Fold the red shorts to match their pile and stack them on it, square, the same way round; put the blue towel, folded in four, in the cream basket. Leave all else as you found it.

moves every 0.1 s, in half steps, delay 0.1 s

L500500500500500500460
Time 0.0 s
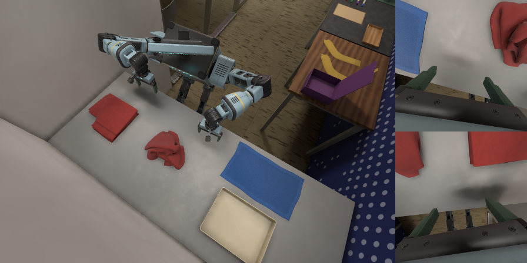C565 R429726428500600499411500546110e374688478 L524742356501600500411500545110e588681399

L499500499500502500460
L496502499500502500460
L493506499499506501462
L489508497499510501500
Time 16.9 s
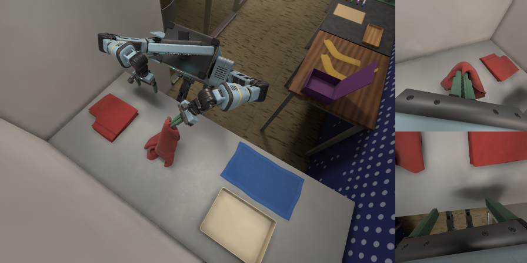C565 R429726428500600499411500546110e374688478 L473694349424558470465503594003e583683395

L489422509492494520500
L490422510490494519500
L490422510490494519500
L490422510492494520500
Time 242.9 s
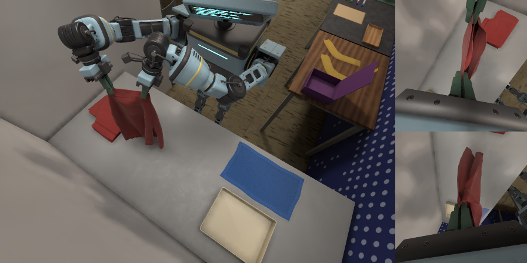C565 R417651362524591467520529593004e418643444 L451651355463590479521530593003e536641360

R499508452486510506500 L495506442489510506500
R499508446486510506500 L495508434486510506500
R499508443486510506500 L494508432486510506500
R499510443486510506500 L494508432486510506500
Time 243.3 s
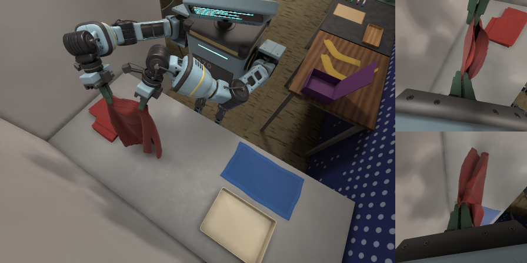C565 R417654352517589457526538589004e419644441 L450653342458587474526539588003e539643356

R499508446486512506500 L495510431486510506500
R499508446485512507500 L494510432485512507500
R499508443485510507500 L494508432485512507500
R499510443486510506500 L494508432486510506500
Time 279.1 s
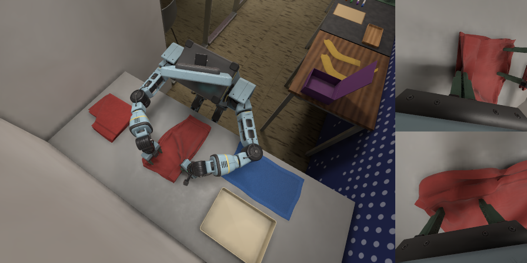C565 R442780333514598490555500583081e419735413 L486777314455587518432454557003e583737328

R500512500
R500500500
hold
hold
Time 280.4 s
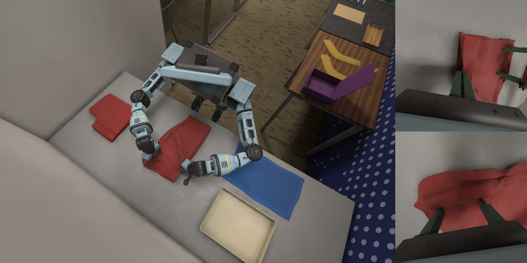C565 R442781333514598490555500583081e419736413 L486777314455587518432454557003e583737328

R487504507
R487504507
R486504509
R486506509
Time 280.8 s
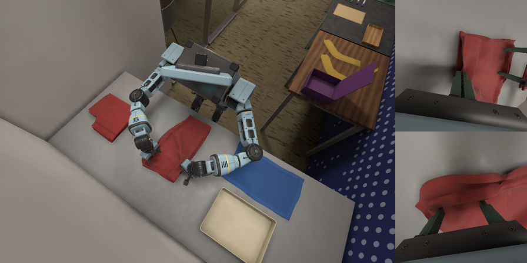C565 R440781334515598490555500583081e417736414 L486777314455587518433453557003e583737328

R486506509
R486506509
R486506509
R486506509
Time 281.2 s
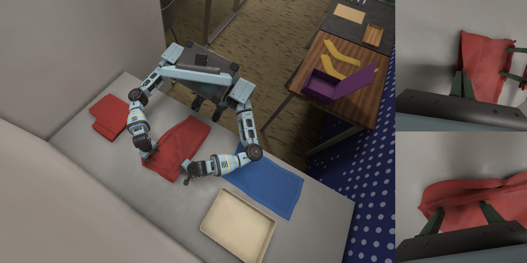C565 R437781336515598490555500583081e415736416 L486777314455587518433453557003e583737328

R486506509
R485506510
R485506510
R485506510
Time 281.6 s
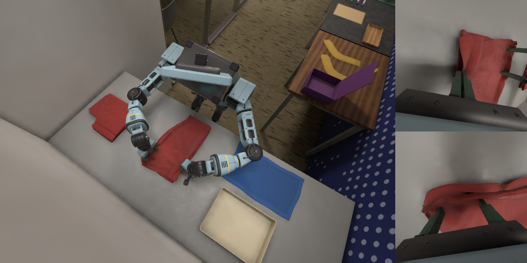C565 R435781337515598490555501583081e413736418 L486777314455587518433453557003e583737328

R485506510
R487508507
hold
hold
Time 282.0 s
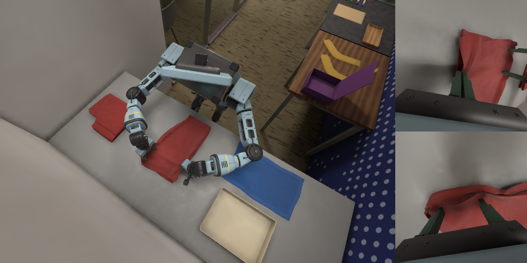C565 R433781339515598489555501583081e411737419 L485777314455587518433453557003e583737328

hold
L501504499500500500514
L501506499500500500530
hold
hold
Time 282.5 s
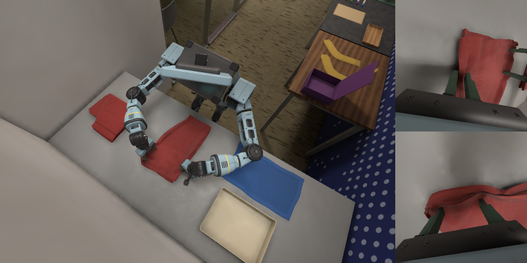C565 R433781339515598489555501583081e411737419 L486778314454587518433453557024e583738328

hold
L500500500499500499507
L506494497
L513484493
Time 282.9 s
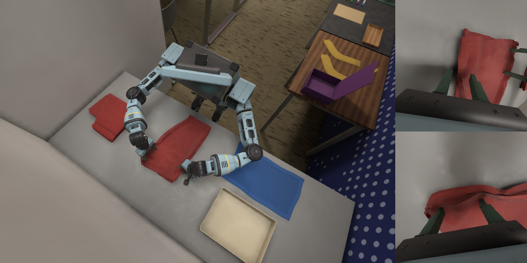C565 R433781339515598489555501583081e411737419 L486777314455588517432454558040e583738328

L521468490
L521454490497498497500
L513450490491496492500
L501452493487494487500
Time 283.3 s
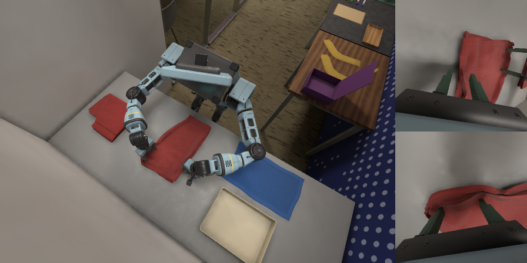C565 R433781339515598490555501583081e411737419 L490770312456588515431456557040e586735328

L491454497484494485500
L483454500484494485500
L470454502483492486500
L463456503484492487500
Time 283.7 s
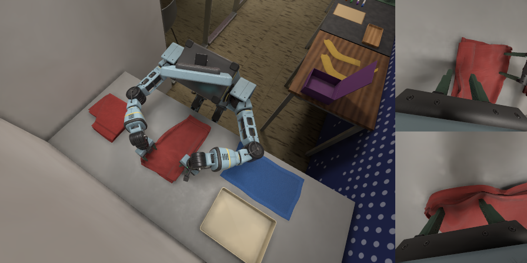C565 R433781339515598490555501583081e411737419 L488760311465594503425470558040e580728326

L465468505489496489500e453464499
L473482505493498493500
L486492503
L494498500499498499500
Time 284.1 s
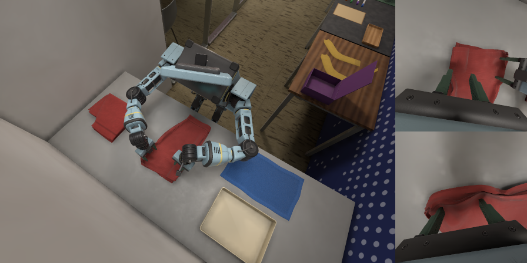C565 R432781339515598490555501583081e411737419 L481754312472596495421480558040e570721326

hold
L500502500500500500500
hold
hold
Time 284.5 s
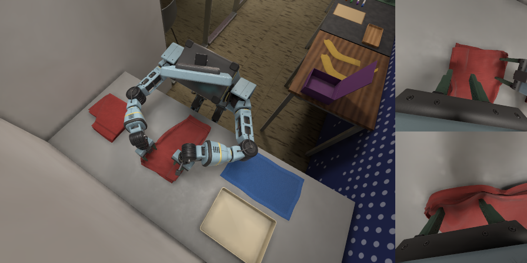C565 R432781339515598490555501583081e411737419 L481754312472596494421480558040e570721326

hold
hold
hold
L499500499
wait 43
R499506501 L499502499500502500515
L497502500500504500500
R499502501 L497502500500506500500
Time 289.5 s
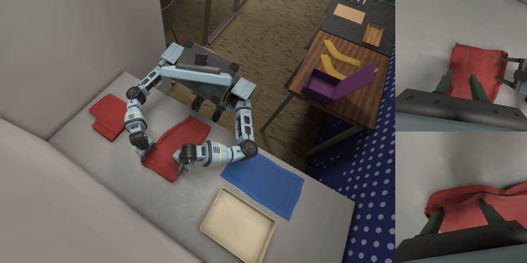C565 R432781339514598490555501583081e411737419 L481754312472596495421480558048e570721326

R497500503 L496502501500508500500
R499498501 L494502500500510500500
R499494501 L494502500500514500500
R500490500 L494504500500516497500
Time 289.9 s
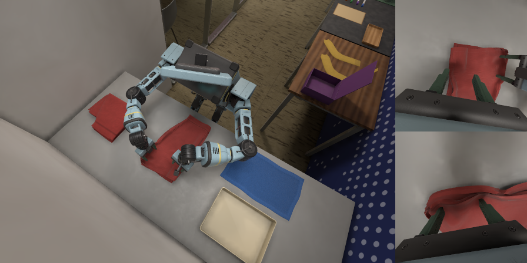C565 R432780339514598490555500583081e411736420 L480754312471596497425480563055e569721326

R500488500 L493506499500518497500
R501486499 L492506500501522499500
R500484500 L492506500500524500500
R500484500 L490506502499526499500
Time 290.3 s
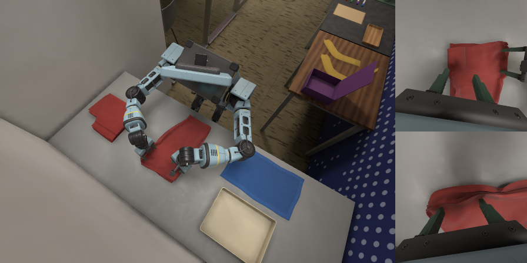C565 R432778339514598490555500583081e411735419 L479755312472596501435480574055e567722326

R500484500500500500495 L489506500499526499500
R499486499 L489506500501526499500
R499486499500500500495 L492508500501528499500
R500488500 L492508500500528497500
